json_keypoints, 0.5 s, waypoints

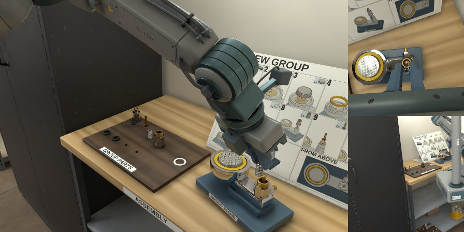R 699 -56 152, 48 13 -87, 27 -96 0, 13. Camera 412 -429 468, 26 85 -45, 96 -29 0
{"arm": {"points": [641.4, -72.3, 256.0, 694.2, -40.5, 151.8, 703.2, -72.0, 151.9]}}

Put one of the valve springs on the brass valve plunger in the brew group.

{"arm": {"points": [650.3, -69.8, 254.6, 705.0, -44.3, 150.4, 710.5, -63.5, 150.5]}}
